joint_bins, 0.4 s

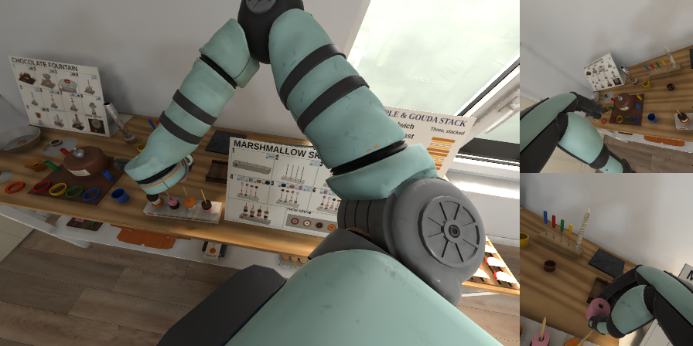R joints 120 36 -117 115 -137 90 -36, 478 -85 199, 27 18 -94, 56 -83 0, 18, tips 12 23 105, 18 53 106, 3 52 105. L joints 135 74 -81 113 135 -107 103, 414 146 519, 0 0 -100, -100 0 0, 81, tips 13 10 103, 18 -89 104, 3 -90 105. Torso joints 266. Base. Head -39 47. Camera 108 -50 607, 46 -43 -78, -62 -78 6

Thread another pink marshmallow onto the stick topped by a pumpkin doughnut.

126 121 129 133 125 132 138 9 128 128 128 128 128 128 128 128 128 128 128 128 128 128 128 128 255 128 128 128 128 128 128 128 128 128 128 128 128 128 128 128
